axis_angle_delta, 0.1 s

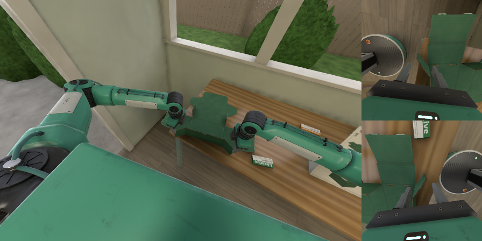R 486 -135 111, 6 0 -100, -98 -20 -5, 55. L 487 183 111, 6 0 -100, 98 -21 6, 56. Base. Camera 126 26 684, 57 21 -79, 35 -94 0

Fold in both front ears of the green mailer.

right position: 0.0 0.0 -0.6
left position: 0.0 0.0 -0.6
base: 0.0 0.0 0.0
